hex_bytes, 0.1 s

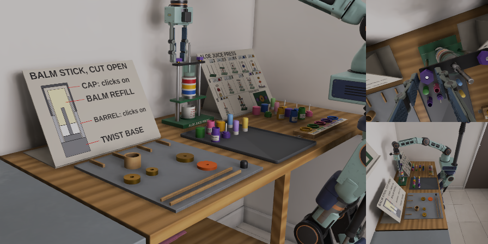R -17 168 1591, -1 100 0, 71 1 70, 39. Base. Camera 441, 0 26 97, 100 -1 0

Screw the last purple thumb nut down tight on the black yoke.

8008058028057FB573B77800800800
